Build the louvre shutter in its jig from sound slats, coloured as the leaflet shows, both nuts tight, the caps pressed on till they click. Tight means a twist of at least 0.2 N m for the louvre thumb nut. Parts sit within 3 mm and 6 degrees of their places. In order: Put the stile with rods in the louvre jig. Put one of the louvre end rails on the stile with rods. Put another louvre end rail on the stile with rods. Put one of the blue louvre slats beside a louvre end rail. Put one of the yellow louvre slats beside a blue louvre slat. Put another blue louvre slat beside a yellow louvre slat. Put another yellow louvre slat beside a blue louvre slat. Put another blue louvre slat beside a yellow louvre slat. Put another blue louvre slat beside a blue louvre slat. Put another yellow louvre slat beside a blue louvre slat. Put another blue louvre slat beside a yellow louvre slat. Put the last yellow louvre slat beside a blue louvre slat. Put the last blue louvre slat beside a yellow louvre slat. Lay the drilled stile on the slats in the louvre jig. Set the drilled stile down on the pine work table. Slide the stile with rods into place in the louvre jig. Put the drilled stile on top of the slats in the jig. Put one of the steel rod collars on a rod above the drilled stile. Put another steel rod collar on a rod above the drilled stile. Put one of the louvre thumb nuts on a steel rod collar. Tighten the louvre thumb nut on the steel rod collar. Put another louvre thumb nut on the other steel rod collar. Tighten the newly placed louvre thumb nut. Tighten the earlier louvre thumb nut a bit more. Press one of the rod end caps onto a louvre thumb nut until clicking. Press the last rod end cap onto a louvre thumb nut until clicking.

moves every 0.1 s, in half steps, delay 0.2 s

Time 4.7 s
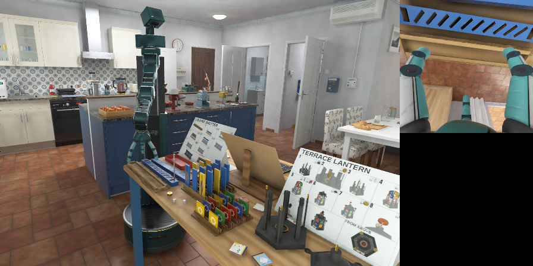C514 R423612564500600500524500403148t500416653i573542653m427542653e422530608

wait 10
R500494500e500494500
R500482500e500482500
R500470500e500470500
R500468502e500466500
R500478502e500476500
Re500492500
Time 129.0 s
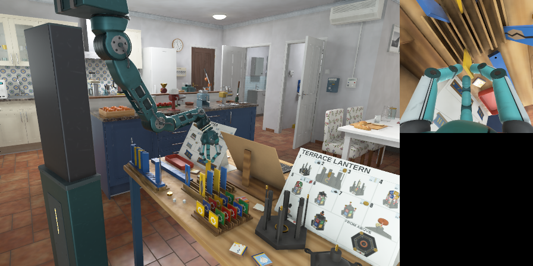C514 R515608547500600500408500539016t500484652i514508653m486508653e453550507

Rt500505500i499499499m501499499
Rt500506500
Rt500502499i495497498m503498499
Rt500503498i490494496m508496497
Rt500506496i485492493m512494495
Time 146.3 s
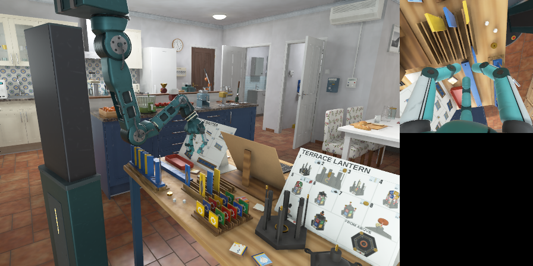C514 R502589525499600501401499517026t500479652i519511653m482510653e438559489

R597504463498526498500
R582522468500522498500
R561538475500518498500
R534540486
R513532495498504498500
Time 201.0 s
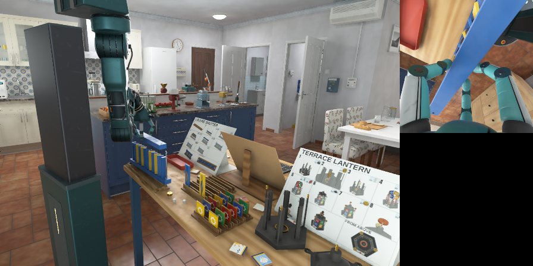C514 R425584567498600505421502439041t500460652i519511651m479512650e421559496

R569494547t500519494i493487495m498491499
R571494547500502502500i493487495m498491499
R569504547i493487495m498491499
R565520542i493487495m498491499
R549546532500500500500i493487495m498491499
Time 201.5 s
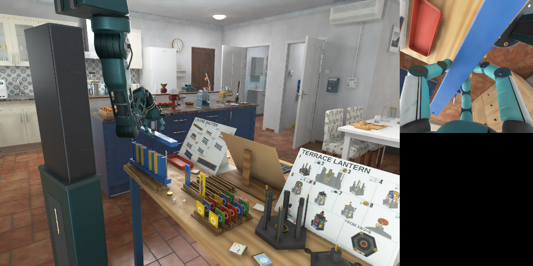C514 R441583577496600504421500439041t500460652i519511651m479512650e426555507

R528568517i493487495m498491499
R511582507i493487495m498491499
R502586500i493487495m498491499
R498586498i493487495m498491499
R498586498i493487495m498491499
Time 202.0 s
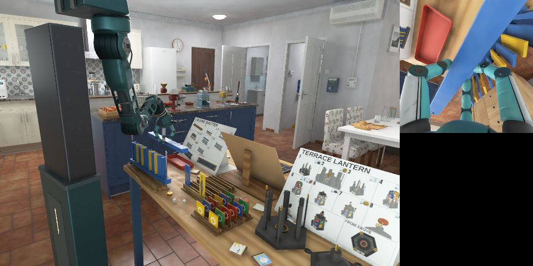C514 R450599584496600504421499439041t500460652i519511651m479512650e429555507

R498586498i493487495m498491499
R498588498i493487495m498491499
R498586500i493487495m498491499
R498582500i493487495m498491499
R498568500i493487495m498491499
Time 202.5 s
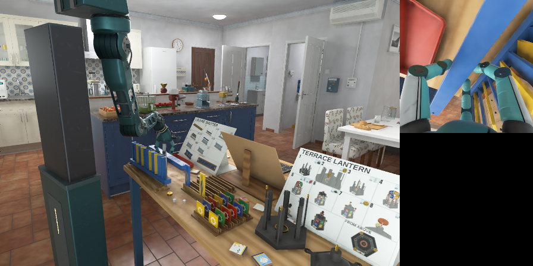C514 R450622583496600504421499439041t500460652i519511651m479512650e428555506

R500554498i493487495m498491499
R500534500i493487495m498491499
R500522498i493487495m498491499
R500508500i493487495m498491499
R500502500i493487495m498491499
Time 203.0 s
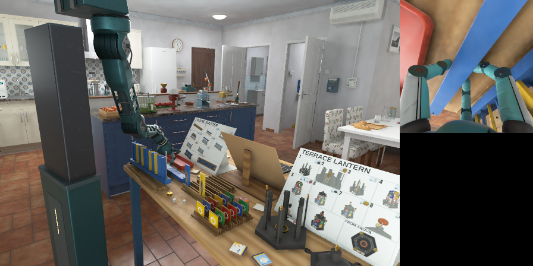C514 R450637583496600504421499439041t500460652i519511651m479512650e429554510

Ri493487495m498491499
Ri493487495m498491498
R500500500t500514496i493492497m499494499
Rt500505499i498497499m500498500
Rt500499500i501500500m500500501
Rt500499500i501501500m499501500
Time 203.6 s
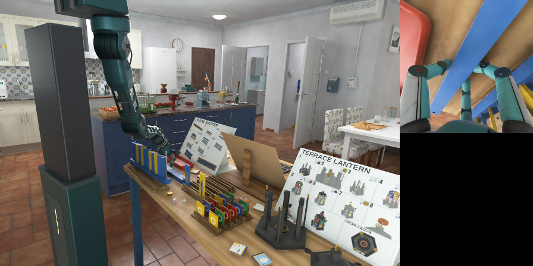C514 R450638583496600504421499439041t500460652i519511651m479512649e429554510

Rt500499500i502501500m498501500
Rt500499500i502501500m497502500
R500498500t500495500i507504500m492504501
R500492500t500493500i516509501m488507502
R500486498t500496500i516509501m489506502
R500476498t500501500i510506501
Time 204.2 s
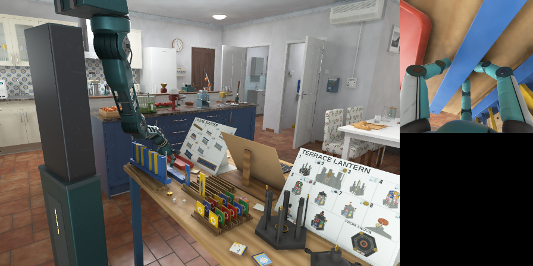C514 R450637584496600504421500439053t500454653i524514651m474515651e429554510

R500468500t500503500m496502501
R500472500t500504500
R500478500t500504500
R500476500
R500468500498500500500
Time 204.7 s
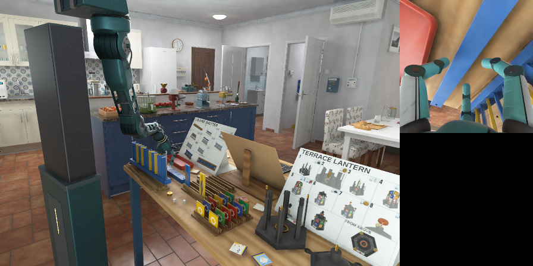C514 R450631583496600504421500439069t500455653i537521653m464521653e428555507

R500444500
R500420500496500498500
R498402500496498498500
R498392502496498498500
R498388502496498498500
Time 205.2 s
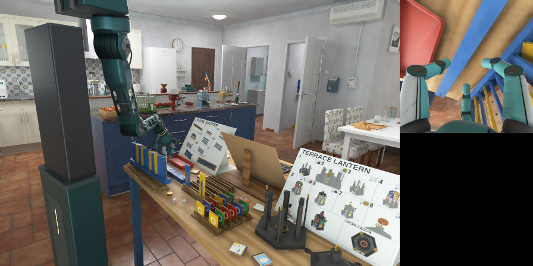C514 R450616583497600503421500439068t500457653i537521653m464521653e428556506

R493392505496498498500t500504500i497498500m503498500
R470410515496490498500t500509500i492496500m508496500
R440430527496482498500t500513500i489494500m511494500
R415460538496476500500t500513500i489494500m511494500
R402486543498474500500t500512500i489494500m510494500
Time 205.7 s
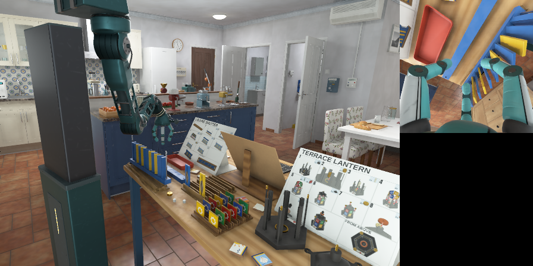C514 R446590585500600501424500435057t500463653i532519653m469518653e426553512

R396500544500472500500t500504499i496497499m504497499
R396500544500472500500t500508497i490494496m510494496
R398500542500472502500t500501500i499499500m501499500
R400500542500472502500t500506499i494496498m506497498
R404500541502474502500t500499502i502501502m498501502
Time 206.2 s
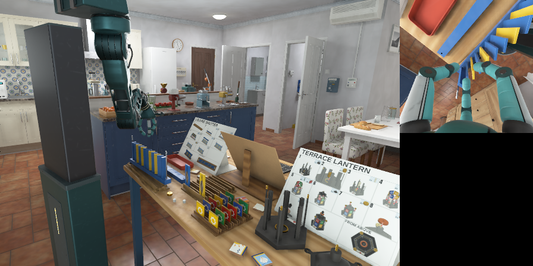C514 R420587596501600499442500418026t500478651i519511651m482510651e417548521

R413500538502478500500t500502499i497498499m503498499
R436500527502484500500t500498501i502501502m498501502
R462498516502488502500i501501501m498501501
R483498506500494502500
Rt500499500
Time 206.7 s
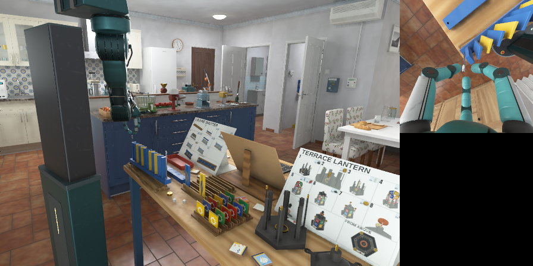C514 R398587605501600500459500409025t500479652i518510652m483510652e409543527

hold
hold
R500512500
R502522500
R502532500
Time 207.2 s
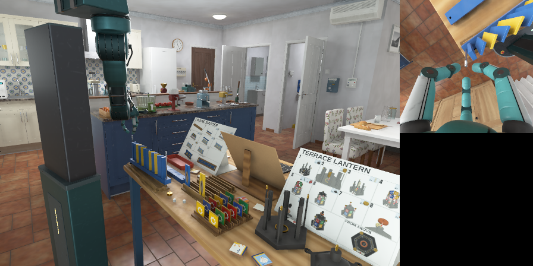C514 R397587606500600500461500408028t500478652i519511653m481511653e409542528

R502536500
R502534498
R500524498
R500512500
hold
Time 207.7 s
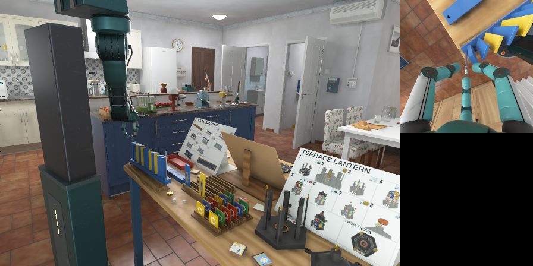C514 R398595606500600499461499408028t500478652i519511653m481511653e409543526

hold
Rt500503500i497499500m503498500
Rt500505500i496497500m505497500
Rt500505500i495497500
Rt500505500i495497500m505497500
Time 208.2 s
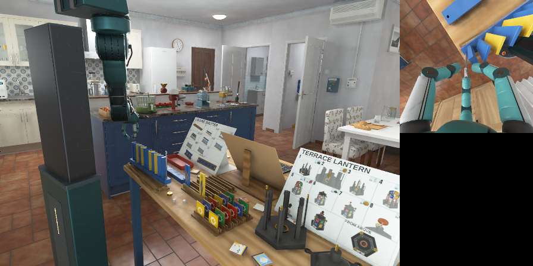C514 R397596606500600500461500408023t500480652i517510653m483510653e409543526

Rt500505500i495497500m505497500
Rt500505500i495497500m505497500
Rt500505500i495497500m505497500
Rt500505500i495497500m505497500
Rt500505500i495497500m505497500
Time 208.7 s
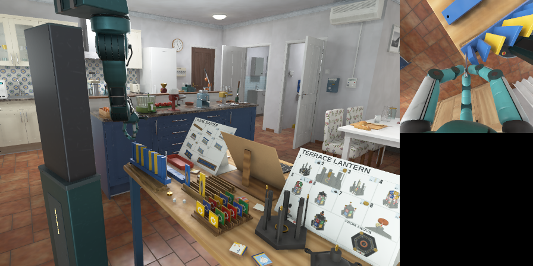C514 R397596606500600500461500408006t500488652i510506653m490506653e409543526

Rt500501500i498499499m503499499
Rt500506496i491495494m509495494
Rt500512492i485491488m516491488
Rt500515491i481489487m520489486
Rt500512493i485491490m516491489
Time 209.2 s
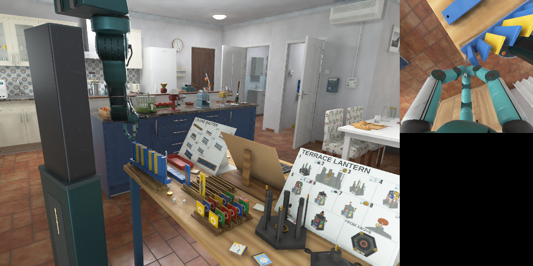C514 R397596606500600499461499408000t500491652i507504652m493504653e409543526

Rt500510495i488493493m513492492
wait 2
Ri488493492
Rt500512494i486492491m515491490
R500496500t500514492i483490488m518489487
Rm518489487
R496494498i483490488m518489487
R495494495
R493496495
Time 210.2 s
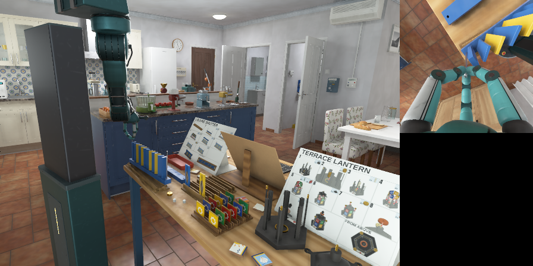C514 R397596606500600499461499408000t500491652i506504652m493504652e409543526

R495500495
R496502498t500515491i482489487m519488486
Rt500517490i480488485m521487484
Rt500519488i478486482m523485481
Rt500520487i477486481m524485480
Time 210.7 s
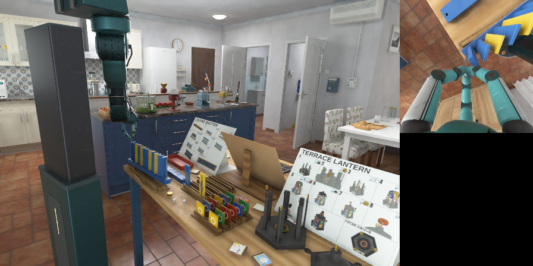C514 R396596605500600500461500408000t500491652i506504652m493504652e409544526

Ri477486481m524485480
Ri477486482m524485481
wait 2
R502498500i477486482m524485481
R504498500i477486482m524485481
R506498501i478486482m524485480
R506498501i478486482m524484480
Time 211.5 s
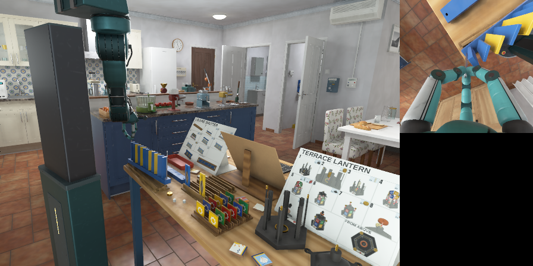C514 R396596605500600500461500408000t500491652i506503651m493504652e409544526

R504500500i478486482m524484480
R504500500i478486482m524484480
Ri478486482m524484480
R502498500i478486483m524484481
Ri478486482m524484480
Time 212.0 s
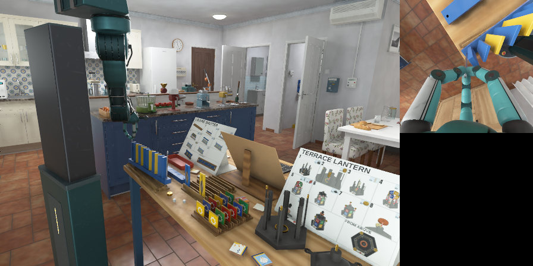C514 R397596605500600500461500408000t500491652i506503651m493504652e409544526

Ri478486482m524484480
Ri478486483m523484481
Ri478486483m523484481
Ri478486483m523484481
Ri478486483m523484481
Ri478486483m523484481
R500502500t500516491i483489488m518487487
R500502498t500505497i494496496m507495496
R498502498t500499500i501500500m499500500
R497502496t500499500
R497502496t500499500i501501500m499501500
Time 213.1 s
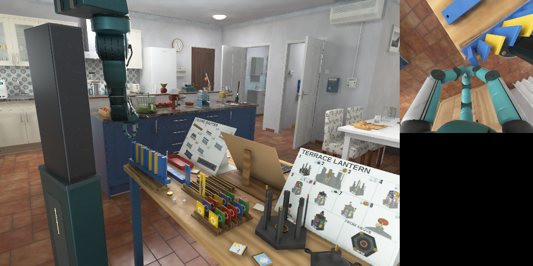C514 R397596605500600500461500408002t500490652i507504652m492505653e409544526

R497502496t500498499i502501499m499501499
R496500498t500494500i506504500m495503500
R498498498t500490500i510506500m490506499
Rt500492501i509505501m491505500
Rm495503500
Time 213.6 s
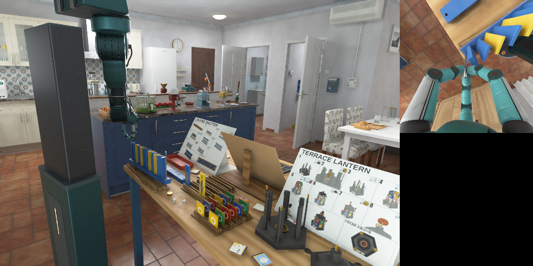C514 R396596604500600500461500408015t500483652i513507652m487508652e409544526

hold
hold
R500488500
R502472498500502500500
R509454491500506500500
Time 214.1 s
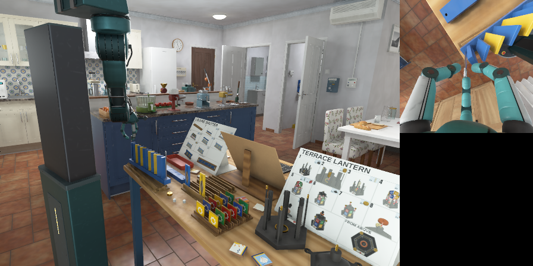C514 R396595604500600499461500408026t500479653i518510652m482510652e409544525

R521446478500510500500
R542462455500518500500
R562486433500526500500
R574502420498532500500
R574502420498532500500
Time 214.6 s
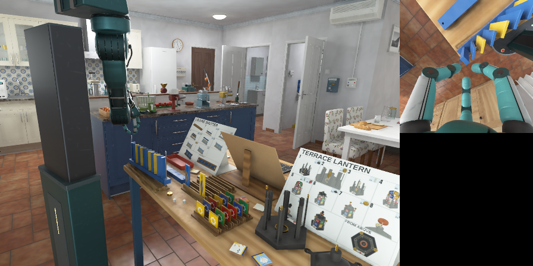C514 R404586596500600500449500414026t500479653i518510652m482510652e412549519

R574502420498532500500
R572502420498532498500
R574504420498532498500
R574502422498532500500
R574502420500532500500
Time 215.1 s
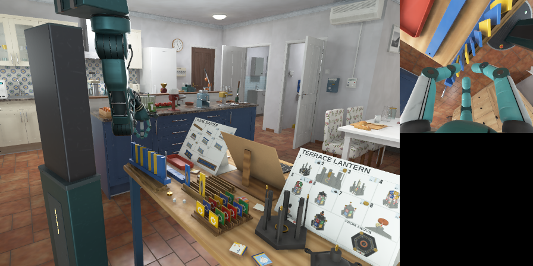C514 R424586575500600500427500432026t500479653i518510652m482510652e420556503

R574502420498532500500
R572502420498532498500
R572502424498532498500
R572502422498532500500
R572502424498530500500
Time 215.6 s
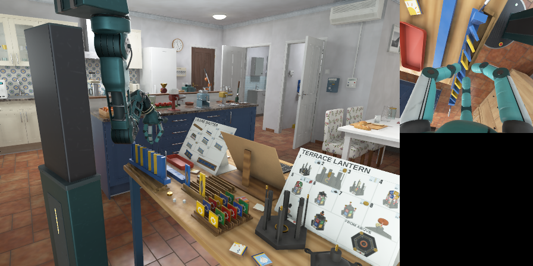C514 R443587554500600500410500456026t500479653i518510652m482510652e424560488

R567502427498528498500
R560500435500526498500
R544500453500520498500
R526500471498512498500
R511500489
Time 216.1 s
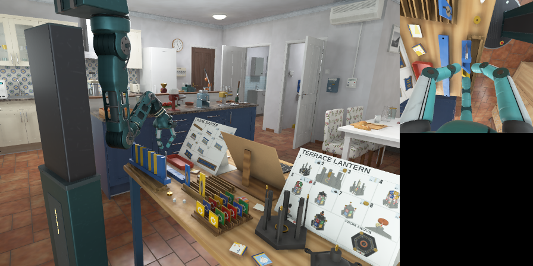C514 R459587536499600501402500479026t500479653i518510652m482510652e424561477

hold
R500500502500500500500
hold
R500502500
R500510498
R500522500
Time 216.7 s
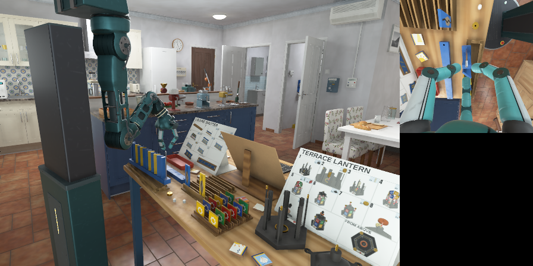C514 R460587535500600500402500481026t500479653i518510652m482510652e424561477

R500532500
R498538500
R498534500
R500524500
R500512500
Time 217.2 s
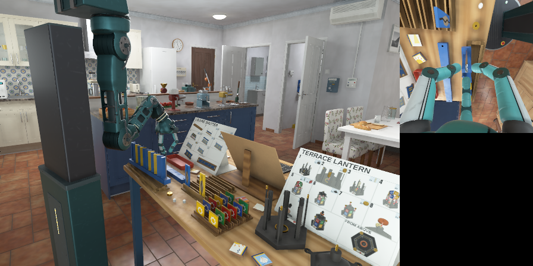C514 R460594535500600500402500481026t500479653i518510652m482510652e423561473

hold
hold
Rt500503500i498499500m501499501
Rt500505500i496498500m503498501
Rt500505500m504498500
Rt500505500i496498500m505497500
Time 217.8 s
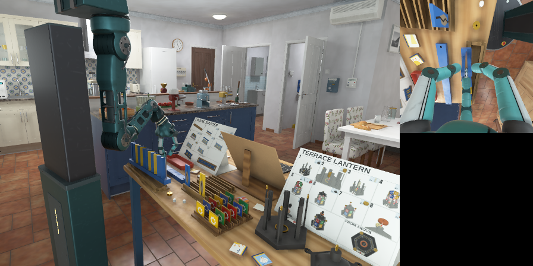C514 R460596535500600500402500481024t500480653i517510652m482510653e422561473

Rt500505500i496498500m505497500
Rt500505500i496498500m505497500
Rt500505500i496497500m505497500
Rt500505500i496497500m505497500
Ri495497500m505497500
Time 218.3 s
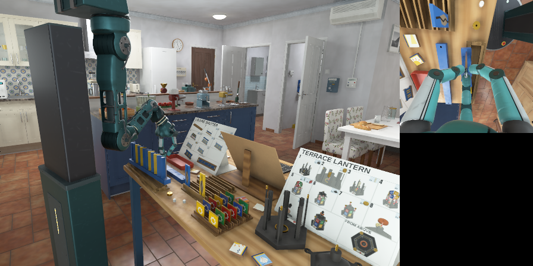C514 R460596535500600500402500481009t500488653i512507653m489506653e422561473

Rt500500499i495497500m505497500
Rt500506497i495497497m506496496
Rt500514492i485492489m516491488
Rt500522487i477487481m524486480
Rt500522487i475485480m526485479
